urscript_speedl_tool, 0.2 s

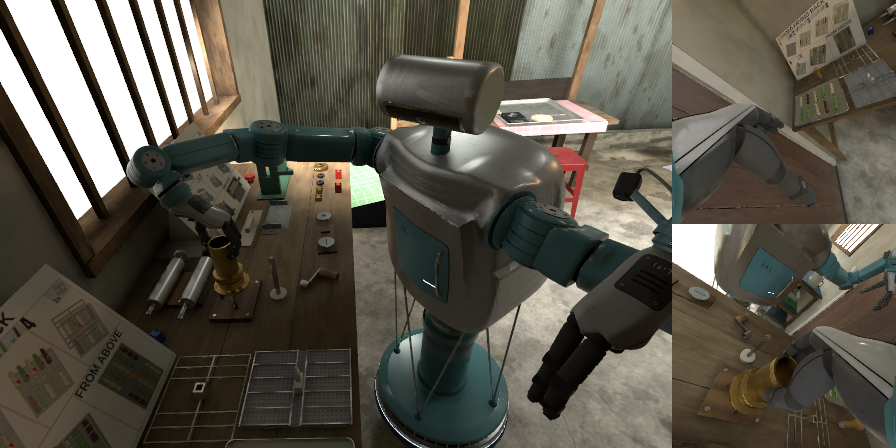R -279 475 623, 0 100 0, 95 1 -31, 42, tips 15 16 124, 21 75 126, 4 73 125. L 228 336 216, 0 100 0, 88 0 47, 96, tips 15 12 123, 21 -106 124, 4 -106 125. Base. Camera 642, -3 56 83, 100 6 0

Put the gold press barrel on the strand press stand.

speedl(in_tool([0.002, 0.001, 0.022, -0.06, -0.08, 0.00]), a=5) # right
rq_move(182) # right
set_thumb([0.000, 0.000, 0.000]) # right
set_index([0.000, 0.000, 0.000]) # right
set_middle([0.000, 0.000, 0.000]) # right
speedl(in_tool([0.000, 0.000, 0.000, 0.00, 0.00, 0.00]), a=5) # left
rq_move(0) # left
set_thumb([0.000, 0.000, 0.000]) # left
set_index([0.000, 0.000, 0.000]) # left
set_middle([0.000, 0.000, 0.000]) # left
set_base([0.000, 0.000, 0.00])
